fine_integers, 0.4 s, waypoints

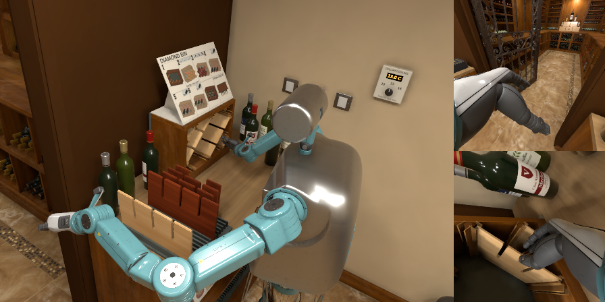R 510 -564 146, 96 -25 16, -6 -69 -72, 18, tips 15 31 124, 21 63 126, 4 63 125. L 669 360 254, 41 -52 -75, -80 -60 -3, 96, tips 16 9 124, 21 -100 126, 4 -103 126. Base. Camera -20 944 1053, 27 -81 -52, -92 -37 10
50964,-56388,14602,-15460,9220,-20241,1758,1532,3078,12448,2072,6329,12563,412,6343,12531,66865,36030,25441,23979,-12227,9295,9552,1558,890,12370,2074,-10005,12603,441,-10317,12578,0,0,0

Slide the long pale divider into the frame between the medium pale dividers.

48344,-55307,14842,-15326,9798,-19906,1788,1546,3053,12453,2072,6387,12563,370,6367,12528,66895,36045,25451,23981,-12228,9294,9600,1535,974,12432,2080,-10183,12544,447,-10298,12580,5,0,3
